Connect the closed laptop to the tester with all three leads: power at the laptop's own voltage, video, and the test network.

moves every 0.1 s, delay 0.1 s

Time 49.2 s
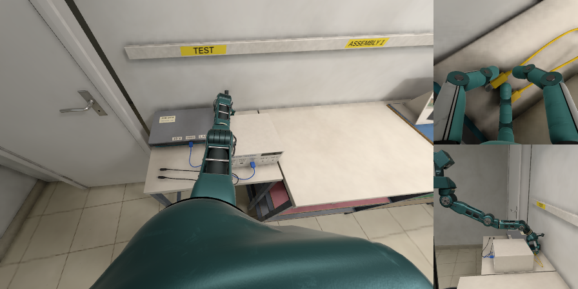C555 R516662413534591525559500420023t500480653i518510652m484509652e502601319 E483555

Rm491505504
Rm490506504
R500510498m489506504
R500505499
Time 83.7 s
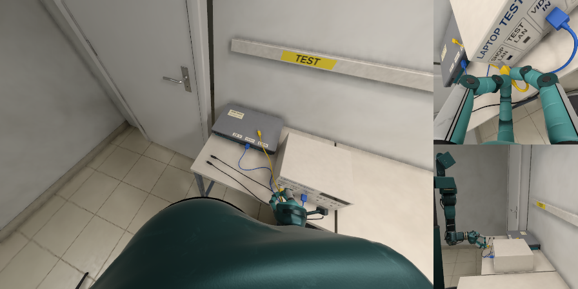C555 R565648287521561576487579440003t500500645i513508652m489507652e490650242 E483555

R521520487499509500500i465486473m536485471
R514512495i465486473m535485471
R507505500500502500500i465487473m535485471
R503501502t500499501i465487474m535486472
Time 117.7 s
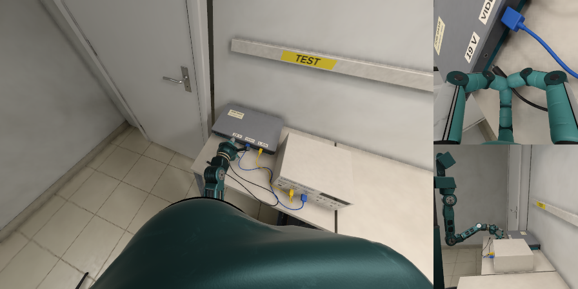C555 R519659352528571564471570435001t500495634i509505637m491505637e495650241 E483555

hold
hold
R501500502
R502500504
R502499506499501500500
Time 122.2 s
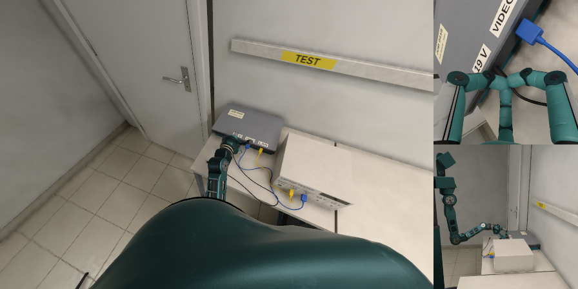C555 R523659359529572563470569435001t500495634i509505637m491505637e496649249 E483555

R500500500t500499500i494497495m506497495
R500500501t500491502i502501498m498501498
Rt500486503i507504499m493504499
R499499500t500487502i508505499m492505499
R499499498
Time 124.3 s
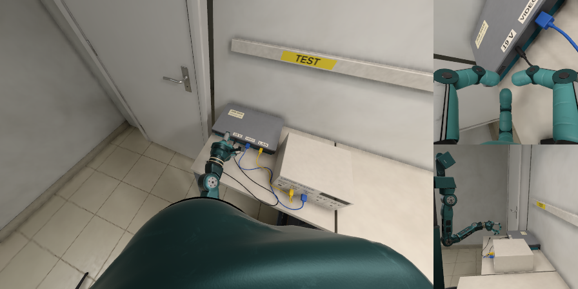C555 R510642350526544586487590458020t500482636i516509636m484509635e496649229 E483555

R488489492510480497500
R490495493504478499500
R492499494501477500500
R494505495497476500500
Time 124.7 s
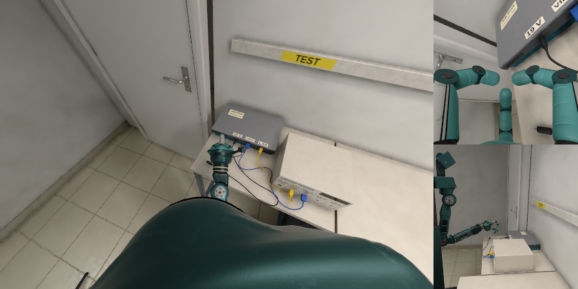C555 R505639347502536593500593464021t500481637i516509637m484509636e493648224 E483555

R496507494494474499500
R497507492493473498500
R497509487491473495500
R497513481488472493500
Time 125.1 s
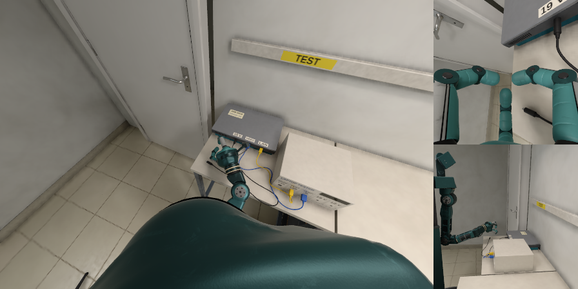C555 R502643343466546582520589459021t500481637i516509637m484509636e491649234 E483555

R497517476486473490500
R496520472484474488500
R494521469484475487500
R492521468484477486500
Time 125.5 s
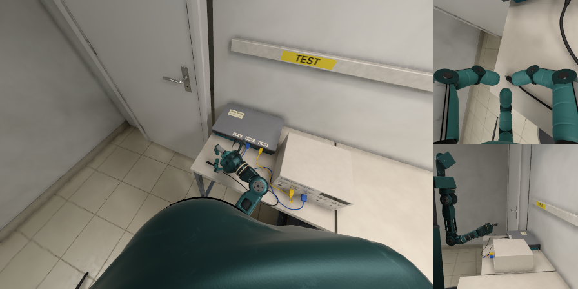C555 R500652330449568553550574454021t500481637i516509637m484509636e498650245 E483555

R493517473487483488500
R494512481491488492500
R496506490495493496500
hold
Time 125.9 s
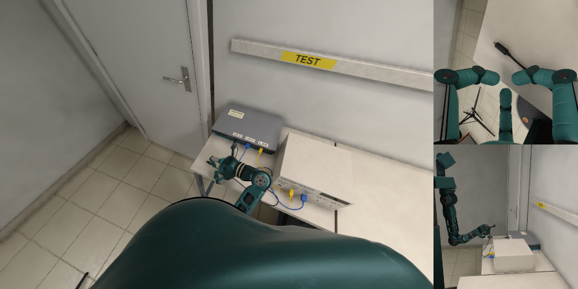C555 R498658321451580533567560455021t500481637i516509637m484509636e501649248 E483555

hold
hold
hold
R494503510500500499500
R489507520
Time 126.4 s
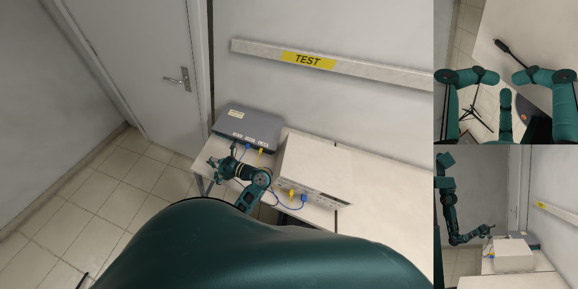C555 R498658321451581533567559455021t500481637i516509637m484509636e501649248 E483555

R487508523
R488507522
R491507517
R494508511
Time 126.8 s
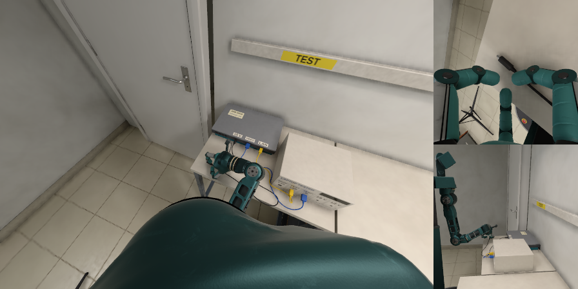C555 R493661330451581532568558455021t500481637i516509637m484509636e502649251 E483555

R497507506
R499506502
R500505500
R500504500
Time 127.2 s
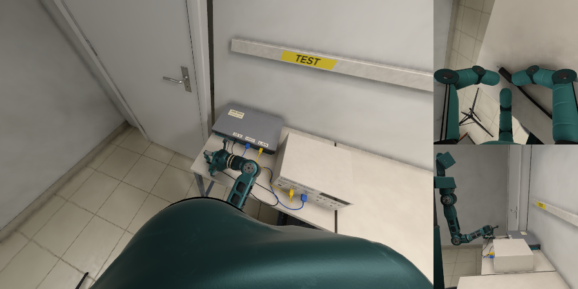C555 R492664333451581533568559455021t500481637i516509637m484509636e501649252 E483555

R500504500
R500505500
R500505500
R500504500
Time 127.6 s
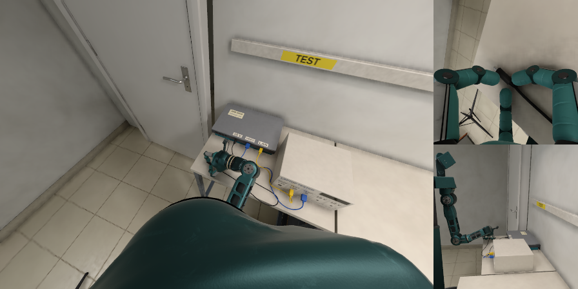C555 R492666333451581533567559455021t500481637i516509637m484509636e501649251 E483555

hold
Rt500503500i498499500m502499500
R500502500t500505500i496497500m504498500
Rt500505500
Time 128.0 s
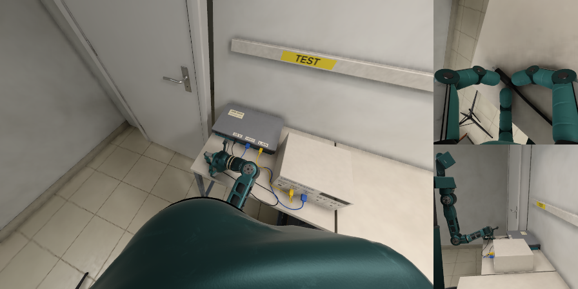C555 R492667333451581533568559455017t500484637i515508637m486508636e501649251 E483555

Rt500505500i496497500m504498500
Rt500504500i496497500m504498500
Rt500504500i496497500m504498500
Rt500505500i496497500m504498500
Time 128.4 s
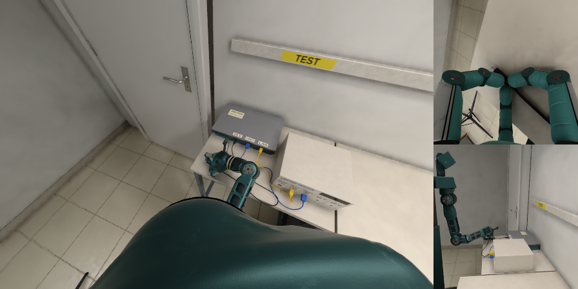C555 R492667333451581533568559455008t500489637i511506637m489506636e501649251 E483555

Rt500500499i498499498m501499499
Rt500502498i495497495m504497496
Ri494497494m505497495
hold
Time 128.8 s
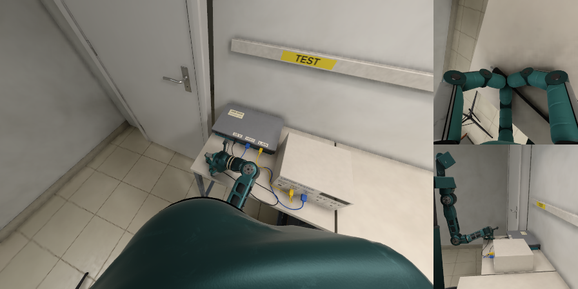C555 R492667333451581533567559455006t500491635i510506637m490506637e501649251 E483555

R500499500i493496494m506497495
R500497500t500502500m507496495
R500494500i492496494m508496494
R500492500t500502499i492496493m508496493
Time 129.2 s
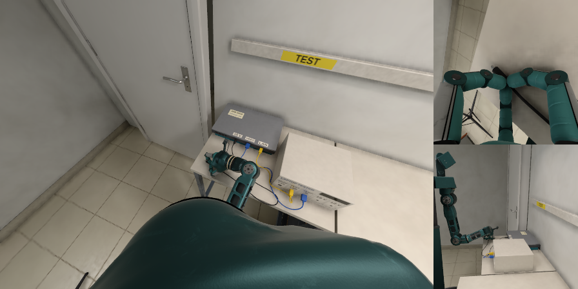C555 R492666333451581533567559455003t500493634i509505636m491505636e501649251 E483555

R500490500t500503498i492495494m508496494
R499489500
R499489500
R500489500
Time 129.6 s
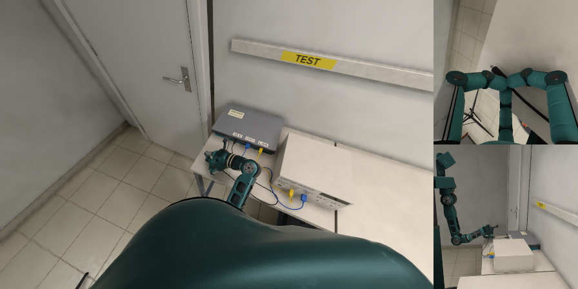C555 R491661333451581533567559455002t500494633i509505636m491505636e502649253 E483555

R500492500
R500494500
hold
hold
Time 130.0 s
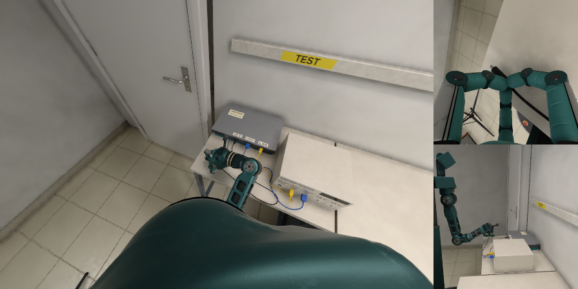C555 R491658333451581533568559455002t500494633i509505636m491505636e502649253 E483555

hold
R517486491500505500500t500503499i490494493m510494493
R535471481500511500500t500504498i490494492
R543468474500516499500i489494492m510494492
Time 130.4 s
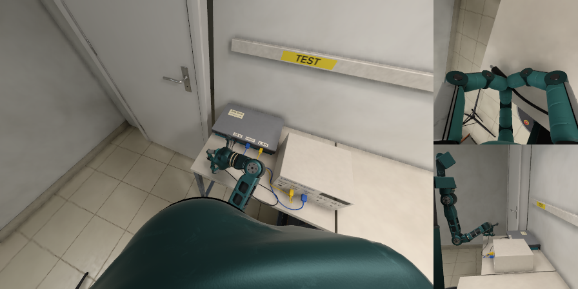C555 R496654330453581535565559452002t500494633i509505636m491505636e503649253 E483555

R543474470500518498500t500504498m511494492
R542483467501522496500
R543491466501527495500
R544498466501530494500
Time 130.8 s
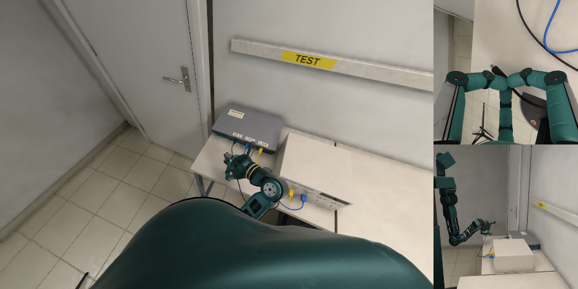C555 R518644316472582550547557433001t500494634i509505637m491505637e501650245 E483555

R545503467501531494500
R547505468500530494500
R548505469500528496500
R550502471500525498500
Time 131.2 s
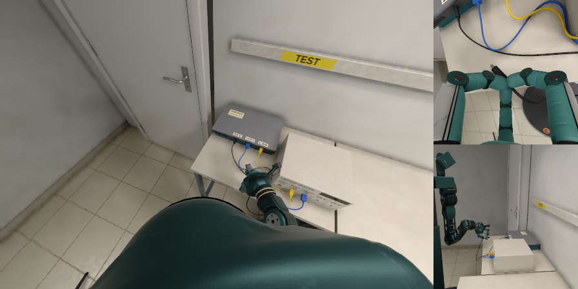C555 R538646303501582557519556419001t500494634i509505637m491505637e492650240 E483555

R551499471501521500500
R552497471502518501500
R552497471503516502500
R553499472504514503500
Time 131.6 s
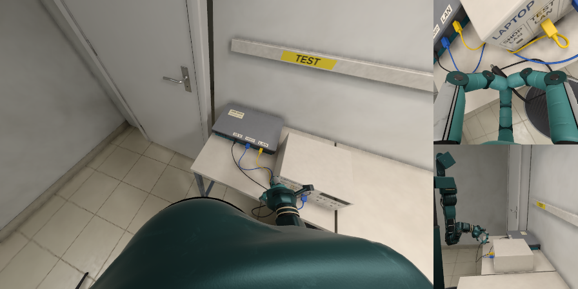C555 R560645290515580558495559419001t500494634i509505637m491505637e499650241 E483555

R553503473504513503500
R551509474505512503500
R549516476505511502500
R546522478505512501500
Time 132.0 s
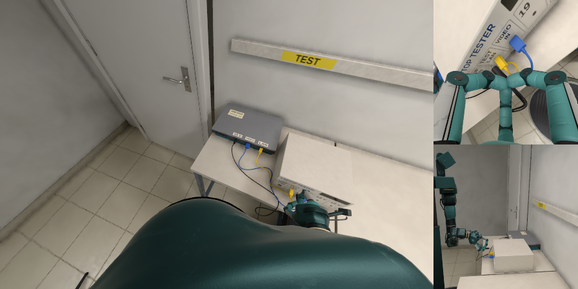C555 R582648279522576561478564427001t500494634i509505637m491505637e510649239 E483555

R541525480503512501500
R532523486502509500500
R523518493501507500500
R513511499
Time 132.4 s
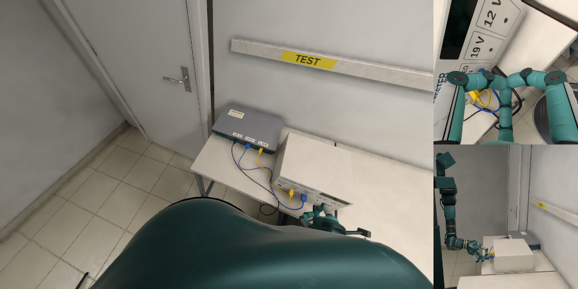C555 R597658273529574561468567433001t500494634i509505637m491505637e513648238 E483555

R506504502
hold
hold
hold
R500500501
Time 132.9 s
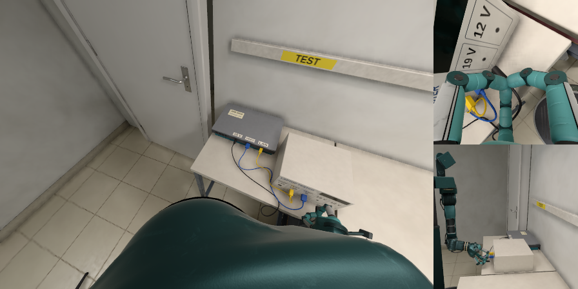C555 R599659274530574560467567433001t500494634i509505637m491505637e514648238 E483555

R500500502
R500500503501499499500
R501499504
R501500505
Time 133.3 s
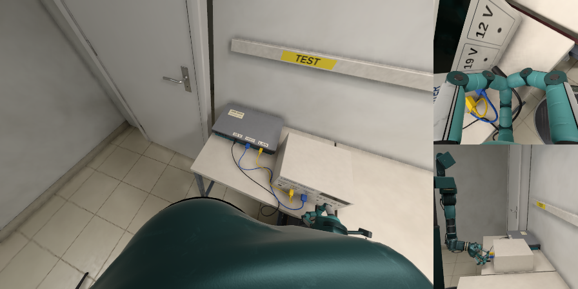C555 R599659275530573561468568434001t500494634i509505637m491505637e514648238 E483555

R502500506
R503500506501499500500
R503499506
R502500505500500500500
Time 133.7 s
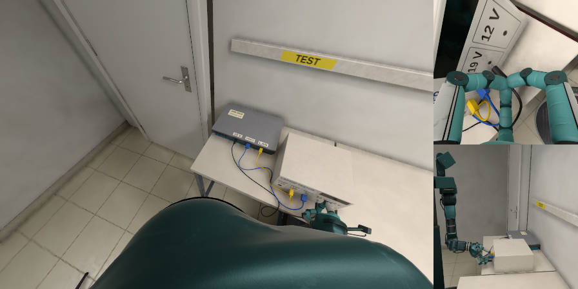C555 R600659277529573562469568434001t500494634i509505637m491505637e515648239 E483555

R502500504
R501500504
R501500504
R501500503
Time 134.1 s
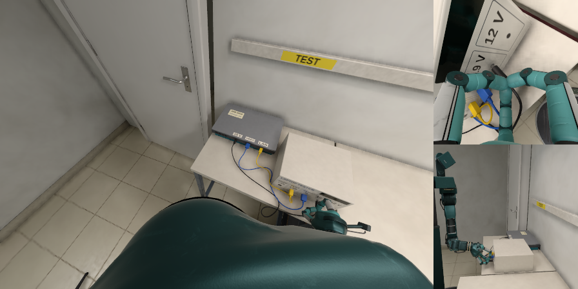C555 R601659279529573561469568434001t500494634i509505637m491505637e515647239 E483555

hold
R501500503
hold
R501500502
hold
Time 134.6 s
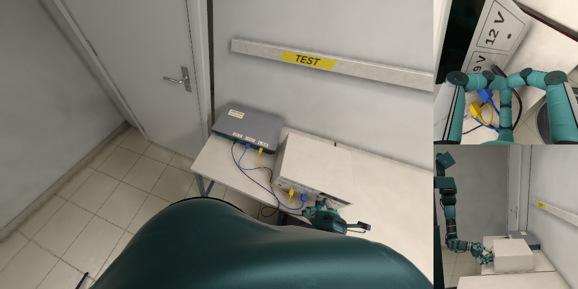C555 R601659279529573561469568434001t500494634i509505637m491505637e516647239 E483555

R501500503t500507495i485491487m514492487
R501500505t500508495i484491487m515491487
R502499506
R503500507i484491486
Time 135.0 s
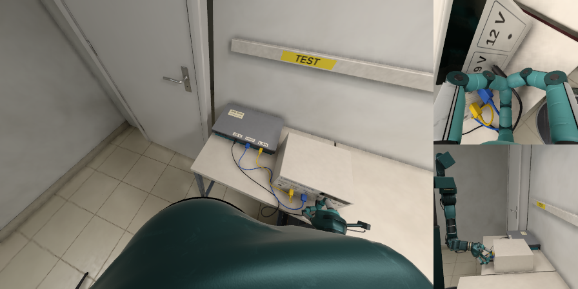C555 R601659280529573561469568434001t500495633i509505637m491505637e516647240 E483555

R503500507
R503500507
R502500507
R502500507
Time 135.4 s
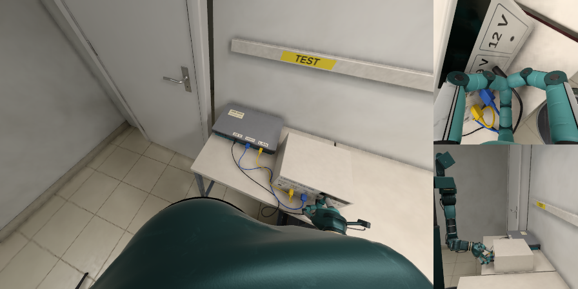C555 R602659281529573561468568434001t500495633i509505637m491505637e516647240 E483555

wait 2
R501500505t500506496i485491488m514492488
R500500503t500505497i487492490m513493490
R499500501t500504498i488493491m512493491
R498500500m511494491
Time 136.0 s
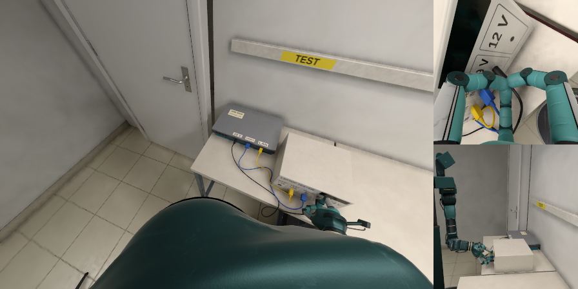C555 R601659281530573561469568434001t500495633i509505637m491505637e516647240 E483555

R498500500t500503498i489494492m510494492
R499500500
Rt500503498
Rm509495493
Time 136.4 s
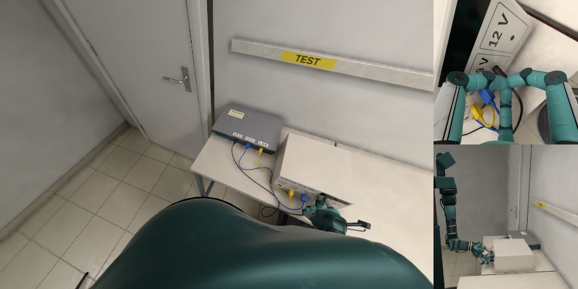C555 R601658280529573561469568434001t500495634i509505637m491505637e516647239 E483555

Rt500503499i490494493
R500500501t500499500i494497495m505497495
R500500502t500491502i502501498m498501498
R500500501t500486502i507504499m493504499
Rt500487502i508505500m492505500
R499500497m493504501
R498498495
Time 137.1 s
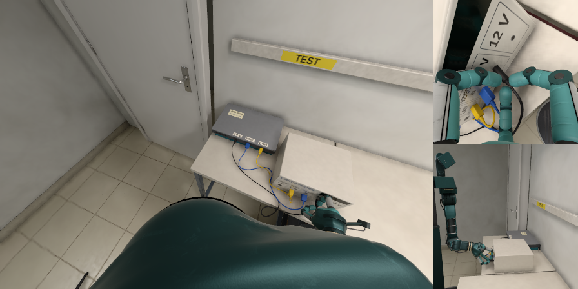C555 R601658280529573562469568434017t500483636i514508636m486508636e516647239 E483555

R497496493
R496494492t500498500i502501500m498501500
R495492490t500493500i506504500m494504500
R494490487t500488501i511506500m489506501
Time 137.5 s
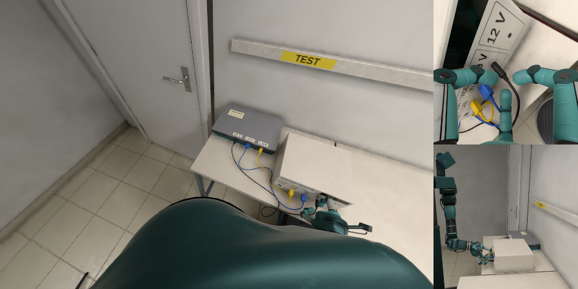C555 R600657278529573561469568434024t500479636i518510637m482510636e515647239 E483555

R493485486t500486506i514508508m486508508
R493481485t500488508i511507508m489506508
R494479485t500493507
R494478485
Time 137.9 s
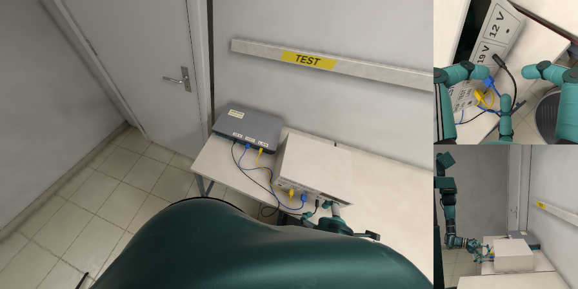C555 R597651272530573561469568434055t500465641i531518643m469518643e515647237 E483555

R493478486
R493479486
R494479486
R494481487
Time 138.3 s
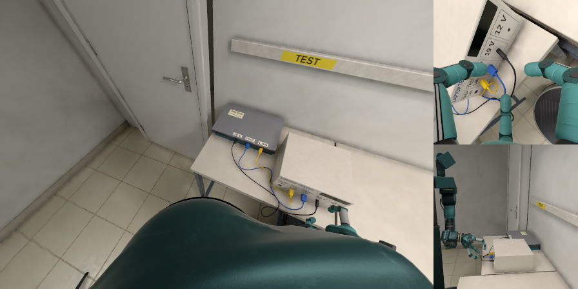C555 R594641265530573561469568434060t500462645i533519645m467519645e518647234 E483555

R495486490
R497490494
R499495497
R500499499
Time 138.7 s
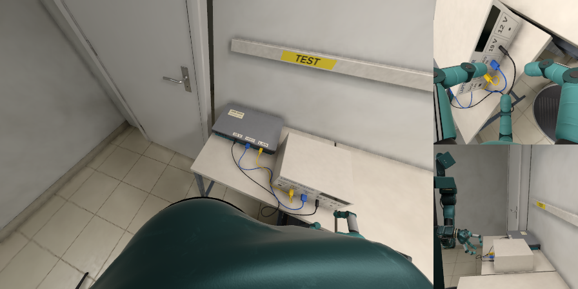C555 R592635261530573561469568434060t500462645i533519645m467519645e521645232 E483555

hold
hold
hold
hold
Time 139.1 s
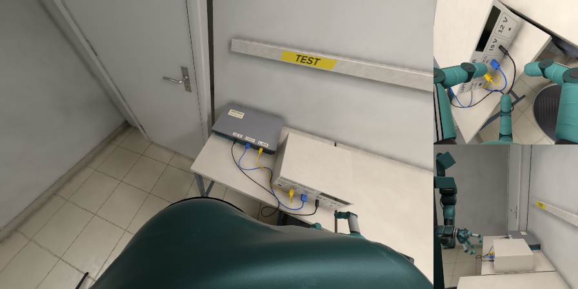C555 R592635261529573561469568434060t500462645i533519645m467519645e521645232 E483555

hold
hold
hold
hold
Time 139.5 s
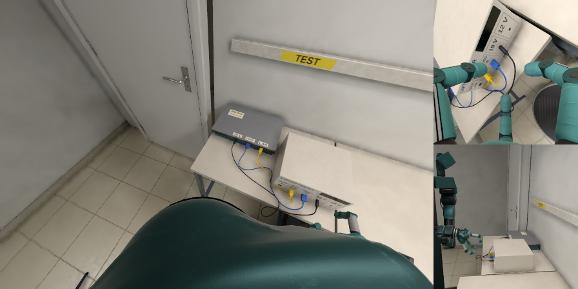C555 R592635261529573561469568434060t500462645i533519645m467519645e521645232 E483555

done
